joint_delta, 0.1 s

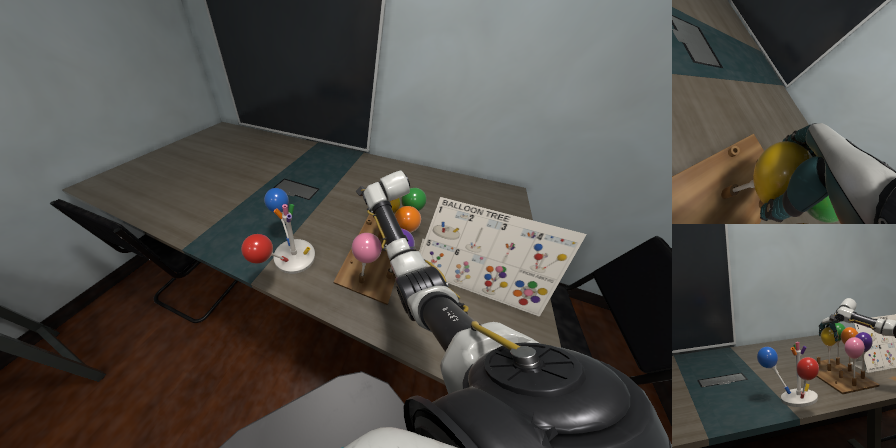R joints 37 23 67 -3 -62 16, 616 -502 206, 8 -23 -97, 89 -42 18, 89, tips 15 -5 124, 21 98 127, 4 99 125, -12 100 122, -27 97 106. Torso joints 394. Base. Camera 74 -40 750, 66 -30 -69, -42 -91 0

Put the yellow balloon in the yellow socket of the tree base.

R500499488498513502496t500503500i500506498m500495500r500496500l500500500 B500500500
